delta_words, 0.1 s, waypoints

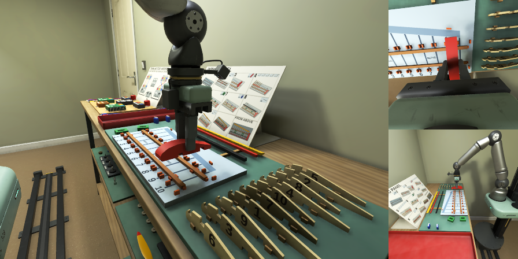R -16 149 381, 0 100 0, 56 0 -83, 25. Camera 250, 0 30 95, 100 -1 0

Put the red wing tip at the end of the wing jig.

R right 9 down 21 near 36 tipaway 0 close 25
